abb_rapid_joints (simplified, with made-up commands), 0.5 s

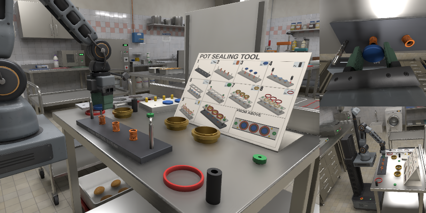R joints 6 0 141 0 40 -16, 336 -27 91, -1 0 -100, 18 -98 0, 50. Torso joints 519. Base. Camera 24 -754 273, 60 76 -24, 78 -62 -1
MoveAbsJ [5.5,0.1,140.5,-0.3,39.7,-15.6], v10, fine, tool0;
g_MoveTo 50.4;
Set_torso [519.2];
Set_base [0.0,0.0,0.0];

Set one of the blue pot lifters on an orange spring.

MoveAbsJ [5.5,2.0,141.0,-0.4,37.3,-15.6], v30, fine, tool0;
g_MoveTo 40.5;
